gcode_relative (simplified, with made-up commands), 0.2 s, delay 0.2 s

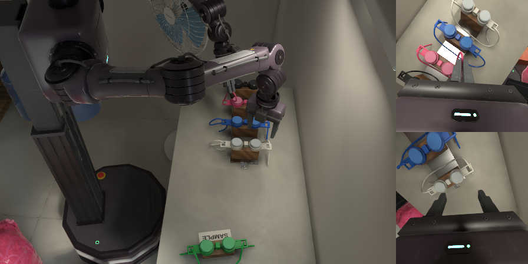R 602 -209 179, 0 0 -100, 80 -60 0, 70. L 544 9 161, 16 -48 -86, -95 -32 0, 3. Base. Camera 304 -945 1057, 8 65 -76, 99 -13 -1

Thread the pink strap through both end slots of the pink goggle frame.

T2 G91 G1 X0.6 Y0.1 Z-5.4 A0.0 B0.0 C0.0 S0.0
